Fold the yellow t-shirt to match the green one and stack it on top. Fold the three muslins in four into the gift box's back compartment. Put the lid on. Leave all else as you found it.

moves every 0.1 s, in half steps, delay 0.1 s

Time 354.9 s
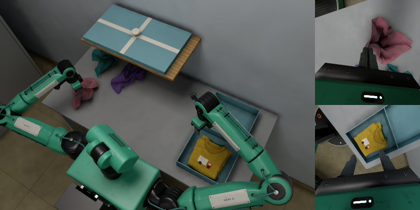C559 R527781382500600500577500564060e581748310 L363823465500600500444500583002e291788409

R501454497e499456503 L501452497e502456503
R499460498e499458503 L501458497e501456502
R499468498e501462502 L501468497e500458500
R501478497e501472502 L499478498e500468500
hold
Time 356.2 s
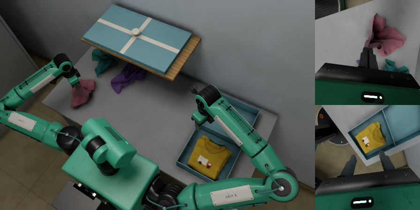C559 R527770382500600500577500563060e581735310 L363813465500600500444500583002e291774409

R499500498502496503500 L502466496503502498500
R498502497506496506500 L504450495504504495500
R496504498507494508503 L507438492504504495500
R497506499508492509500 L510430489504504495500
R497508499506492510500 L513430490506506494500
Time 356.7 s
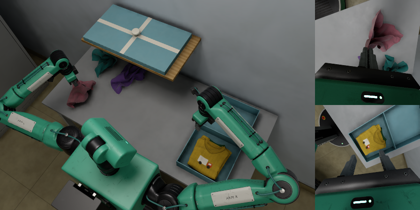C559 R527771383496600503575501566062e582737308 L364803465503600503446499584002e291775409

R497508499506492510500 L517432490505506493500
R495508499508492509500 L519434489505504493500
R495510499508492509500 L521436488506504494500
R496510500508494509503 L521438485506506494500
R496510500509494511500 L524442486505508493500
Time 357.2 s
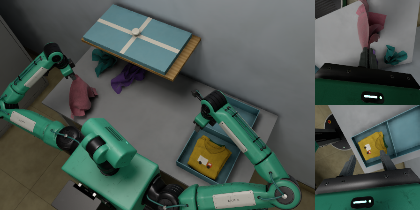C559 R525774383486599509569503572063e584743305 L369785462509599508450498586002e294774415

R493510500509494511500 L526446485503508494500
R493512500509494511500 L528452484503508494500
R493512500508496509500 L532454484503510494500
R495510499507496508500 L530460485503510494500
R495508499507496508500 L527468487502506496500e518488527
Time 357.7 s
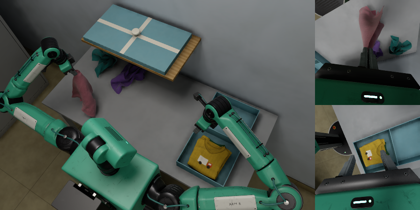C559 R524777384476596515565504576066e586748301 L376771459516598510456498590002e299773423

R494508497504498507500 L524472486501504497500
R492508498504498507500e500504496 L524474486501506497500e515482517
R493512500507496508503e501514490 L531470482502508496500e518480519
R490514499510496508500 L544458477503510494500e526470529
R488518500509496511500 L556452472505510493500
